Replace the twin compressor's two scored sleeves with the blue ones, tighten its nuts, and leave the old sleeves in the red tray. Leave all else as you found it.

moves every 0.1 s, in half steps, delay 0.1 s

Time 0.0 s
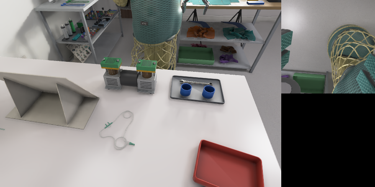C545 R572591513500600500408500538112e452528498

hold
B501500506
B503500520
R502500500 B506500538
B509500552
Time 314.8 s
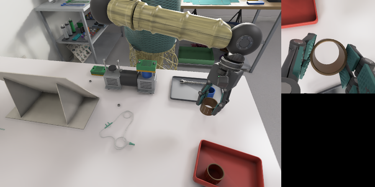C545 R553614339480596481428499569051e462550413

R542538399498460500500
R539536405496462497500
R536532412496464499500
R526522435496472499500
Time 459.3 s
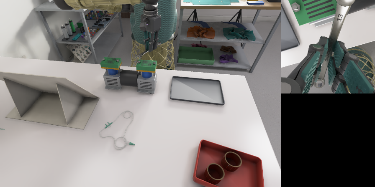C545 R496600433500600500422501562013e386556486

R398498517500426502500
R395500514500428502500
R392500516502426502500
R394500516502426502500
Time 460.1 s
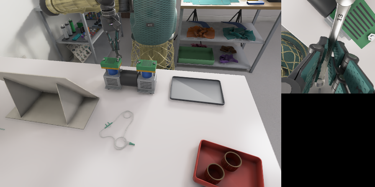C545 R451600440501600500409501459013e354570511

R459520506502470502500
R486524502
R500516500500498500500
R502504500
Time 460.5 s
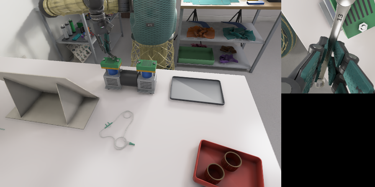C545 R443605441500600501418500443013e351573514

hold
hold
hold
R502500500
R504502501500498502500
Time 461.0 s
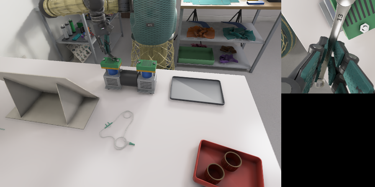C545 R443605441500600500418500442013e351573514

R507502497
R509500493
R511500492
R514500490
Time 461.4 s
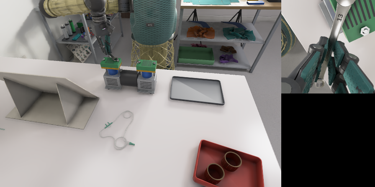C545 R444606440500600500419500442013e352573512

R513498492
R511498494
hold
R502498498
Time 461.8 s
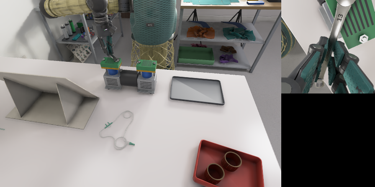C545 R446606438499600500419500442013e354572511

hold
hold
R509500507500514500500
R518500513500528500500
R522498514500532500500
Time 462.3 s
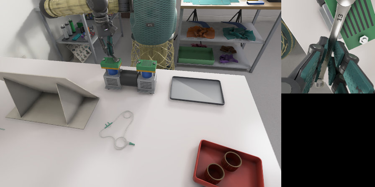C545 R448606439499600500415499448013e354571510

R524498512500532498500
R525500510500530498500e507500491
R525500508500530498500e508504489
R525498506500532498500
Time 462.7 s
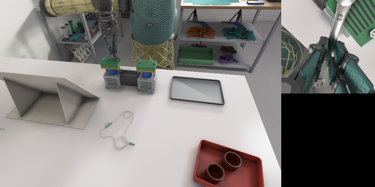C545 R453606441499600500405499470013e356570508

R525498506500532498500
R526500504498532498500
R526500502498532498500
R526498500500532498500
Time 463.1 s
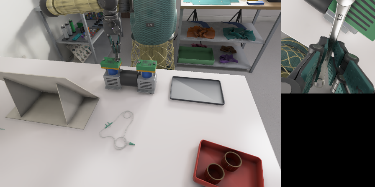C545 R458606442499600500400499494013e359568506

R526498500500532498500
R527498498500532498500
R527498496500532498500
R527498494500532498500
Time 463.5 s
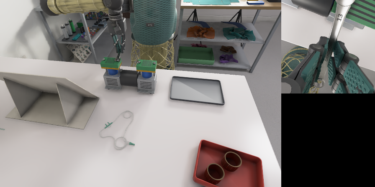C545 R464606442499600500402499518013e362566503

R525498494500532498500e517498484
R526498492498532498500
R526498490498532498500
R526498488500532498500
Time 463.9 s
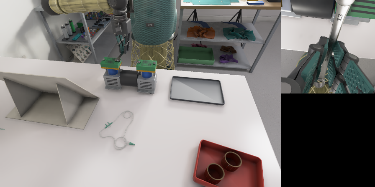C545 R469606441499600500409499541013e366564499

R526498488500534500500
R525498486498534500500
R523498485498532498500
R523498483498532498500
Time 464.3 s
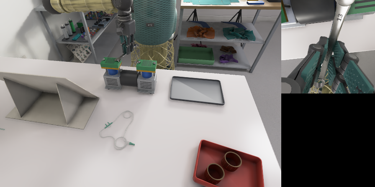C545 R474606438499600501421499562013e370562496

R521498481498534500500e519496485
R521498481498534500500
R519498481498532498500
R515498484498524498500
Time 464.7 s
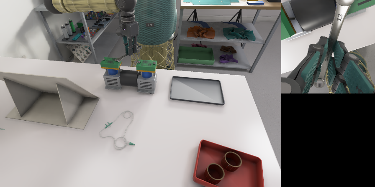C545 R478606434499600501438499578013e374560493

R510498489498516500500
R507498493498510500500
R505498497
hold
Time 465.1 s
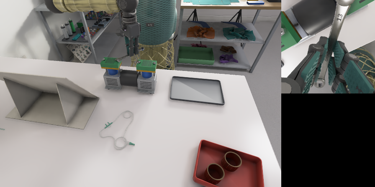C545 R479606433499600501445499584013e376560492

hold
R507498493498510500500
R510498487498518500500
R510498485498522500500
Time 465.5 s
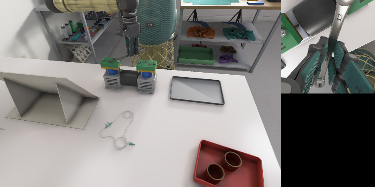C545 R480606432500600501450499587013e376559492

R510498485498520500500
R508498487498518500500
R508498489498514500500
hold
